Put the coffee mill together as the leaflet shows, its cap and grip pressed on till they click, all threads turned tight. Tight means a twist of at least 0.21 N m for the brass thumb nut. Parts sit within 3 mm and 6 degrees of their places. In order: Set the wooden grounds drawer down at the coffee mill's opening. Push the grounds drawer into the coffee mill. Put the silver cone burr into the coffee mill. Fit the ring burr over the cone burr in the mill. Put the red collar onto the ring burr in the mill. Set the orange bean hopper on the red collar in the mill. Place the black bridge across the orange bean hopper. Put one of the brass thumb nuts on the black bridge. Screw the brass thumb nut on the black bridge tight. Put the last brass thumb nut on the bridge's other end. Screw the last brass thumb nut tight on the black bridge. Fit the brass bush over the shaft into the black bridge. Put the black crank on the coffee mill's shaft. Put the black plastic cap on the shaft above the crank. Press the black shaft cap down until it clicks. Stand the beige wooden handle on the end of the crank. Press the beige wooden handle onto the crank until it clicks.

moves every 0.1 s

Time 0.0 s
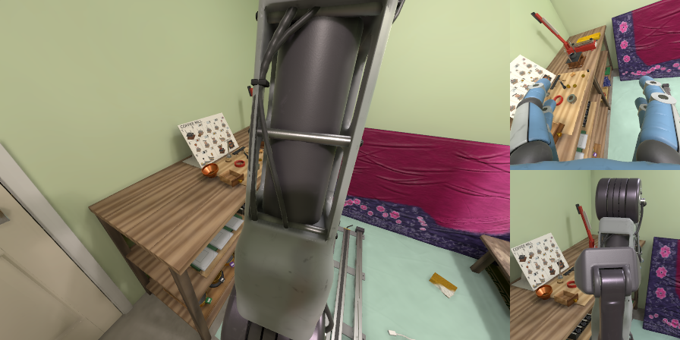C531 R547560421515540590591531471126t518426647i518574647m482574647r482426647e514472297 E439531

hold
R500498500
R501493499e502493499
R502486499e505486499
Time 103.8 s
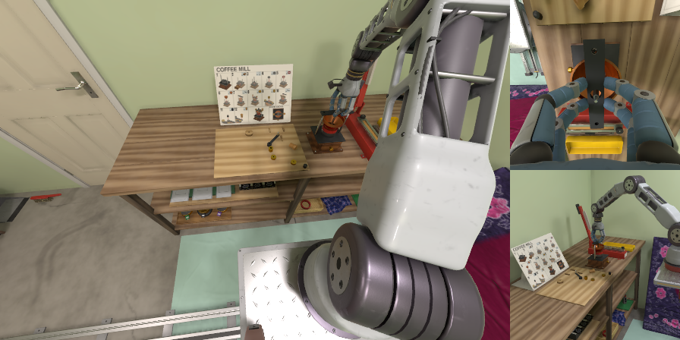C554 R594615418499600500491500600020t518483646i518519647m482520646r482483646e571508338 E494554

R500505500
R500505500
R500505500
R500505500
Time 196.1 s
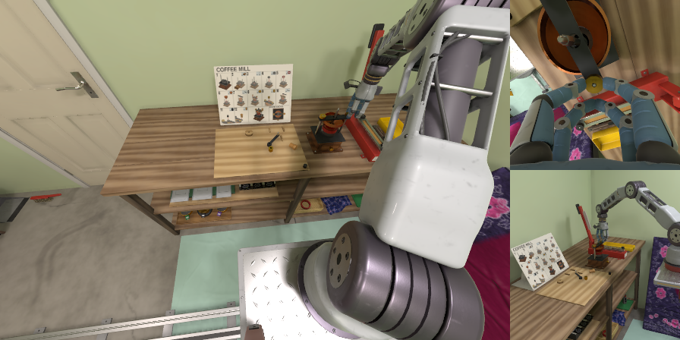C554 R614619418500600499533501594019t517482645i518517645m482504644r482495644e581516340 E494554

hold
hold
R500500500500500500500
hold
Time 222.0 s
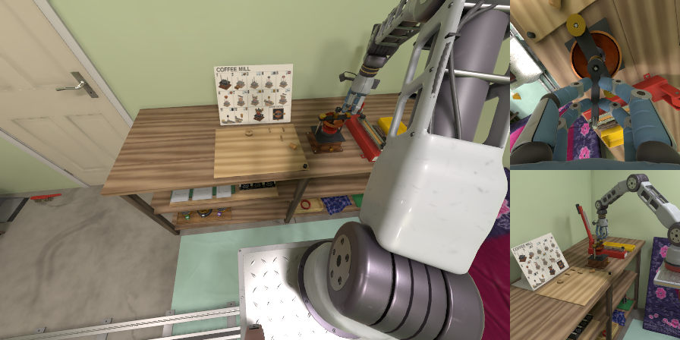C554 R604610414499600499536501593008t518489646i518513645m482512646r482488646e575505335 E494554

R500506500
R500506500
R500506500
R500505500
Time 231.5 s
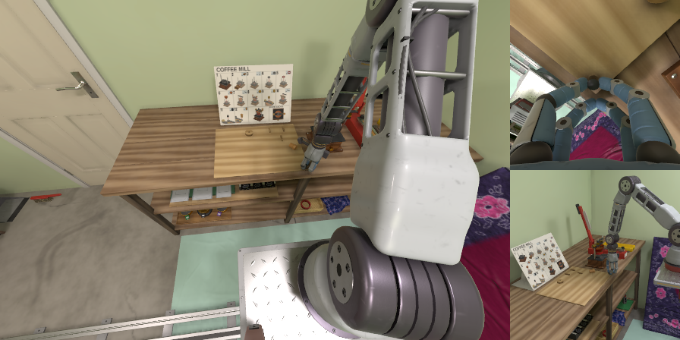C554 R565659372501600501564499577012t518484646i518512646m482507646r482496646e560507341 E494554

R500488500
R501474500
R503458504500504500500
R506450509499508500500
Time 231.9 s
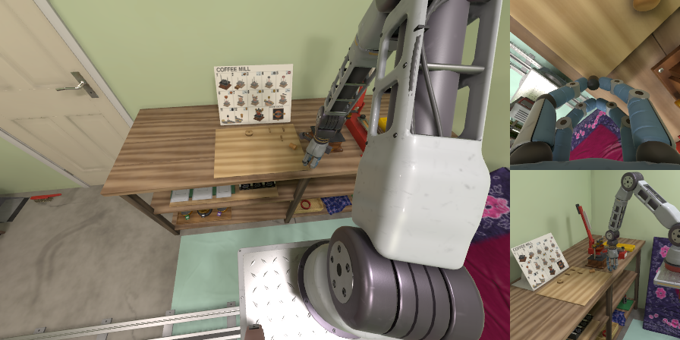C554 R565650373501600501565499576012t518484646i518512646m482507646r482496646e559500335 E494554

R509443513499512500500
R510442515500514500500
R511441516500515500500
R512442517500515500500
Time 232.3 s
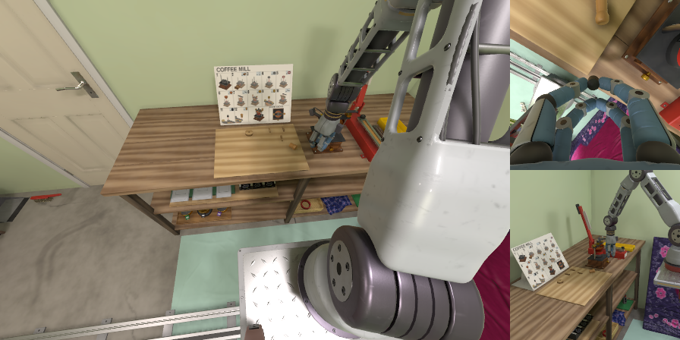C554 R569626379501600500578499562012t518484646i518512646m482507646r482496646e558487323 E494554

R515445521499519500500
R518451527499525500500
R525468537500535500500
R531485545500543500500
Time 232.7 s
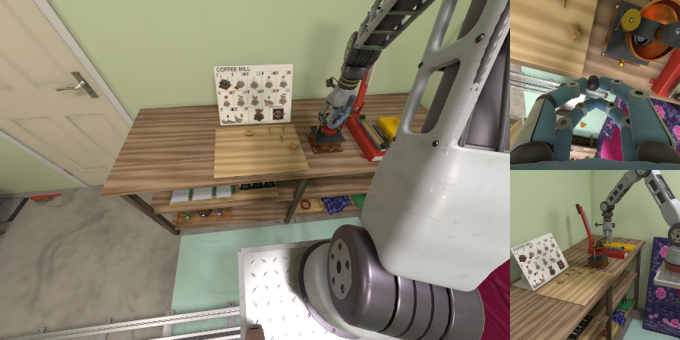C554 R577606390500600500595500530012t518484646i518512646m482507646r482496646e560484318 E494554

R533497548500545500500
R531500545500542499500
R525501537500535499500
R520502529500528500500
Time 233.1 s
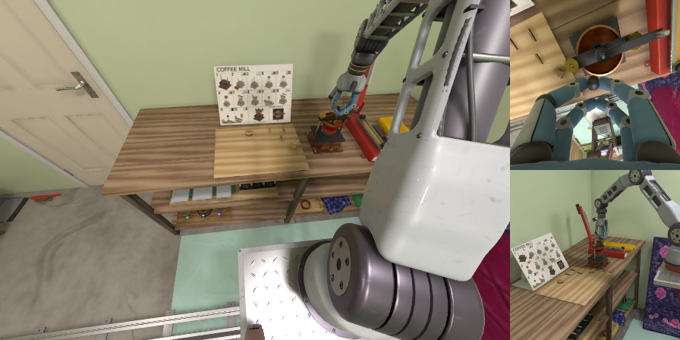C554 R589605407500600499596500472012t518484646i518512646m482507646r482496646e567495329 E494554

R511500516501516500500
hold
hold
hold
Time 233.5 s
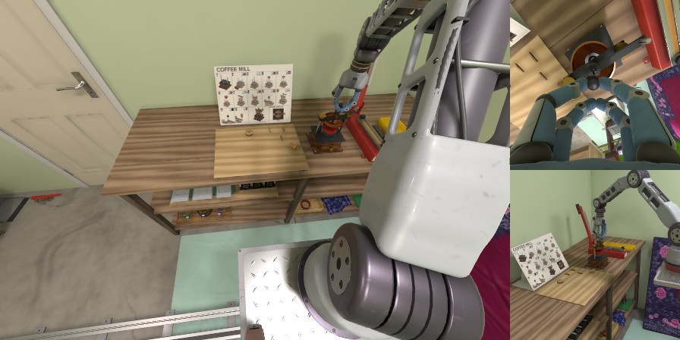C554 R592605412499600500591500459012t518484646i518512646m482507646r482496646e569498332 E494554

hold
R501500502
R502501504
R503501506
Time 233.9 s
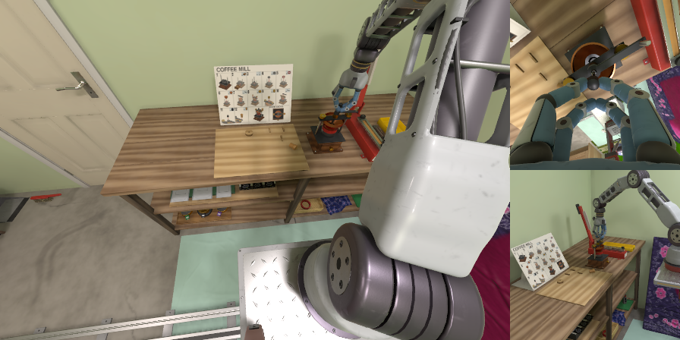C554 R592605412500600500591500459012t518484646i518512646m482507646r482496646e569499332 E494554

R502502505
R501503502
R500505500
R500506500t500509496i500489495
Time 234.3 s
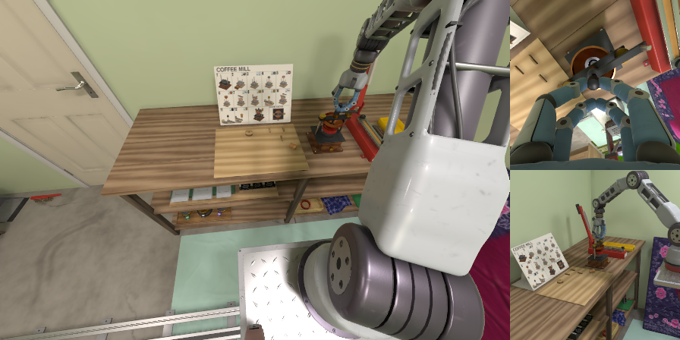C554 R593606414500600500591500459012t518484646i518512646m482507646r482496646e569500333 E494554

R500506500
R500506500
R500506500
R500506500
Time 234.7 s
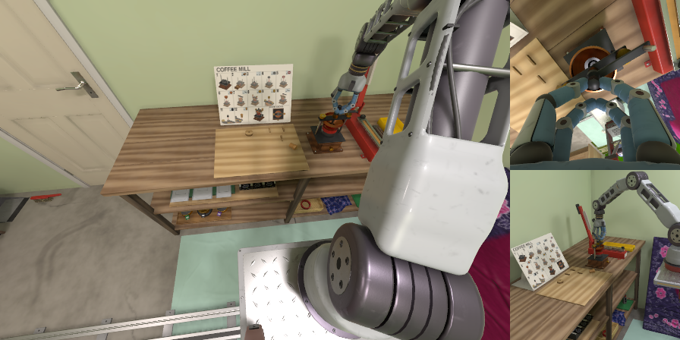C554 R593609414500600500591500459012t518485646i518513646m482507646r482496646e569501334 E494554

R500506500
R500506500
R500505500
R500500500
